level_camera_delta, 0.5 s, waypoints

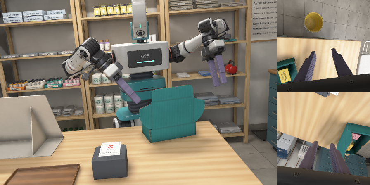R -31 253 955, 59 80 6, -24 10 97, 36. L 331 234 1064, 11 91 -39, 24 -41 -88, 46. Base. Camera 497, -2 23 97, 100 7 0

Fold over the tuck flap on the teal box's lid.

R499499501500500500500 L500499502500500500500 B409500499
